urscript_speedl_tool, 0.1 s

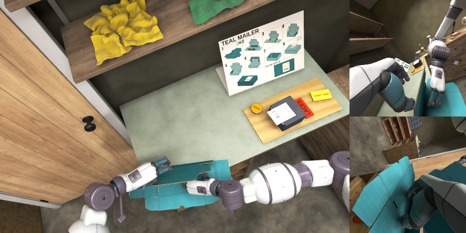R -84 1176 254, -17 73 67, -98 -8 -17, 58, tips 21 19 153, 30 98 154, 6 97 154. L -200 975 219, 32 91 25, -75 41 -52, 57, tips 21 -20 153, 30 -97 155, 6 -97 155. Base. Camera 1200, -13 90 42, 99 15 0

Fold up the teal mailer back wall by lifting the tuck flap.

speedl(in_tool([0.000, 0.000, 0.000, 0.00, 0.00, 0.00]), a=5) # right
rq_move(134) # right
set_thumb([0.000, 0.000, 0.000]) # right
set_index([0.000, 0.000, 0.000]) # right
set_middle([0.000, 0.000, 0.000]) # right
speedl(in_tool([-0.192, -0.112, -0.026, 0.15, 0.07, -0.01]), a=5) # left
rq_move(130) # left
set_thumb([0.000, 0.000, 0.000]) # left
set_index([0.000, 0.000, 0.000]) # left
set_middle([0.000, 0.000, 0.000]) # left
set_base([0.000, 0.000, 0.00])
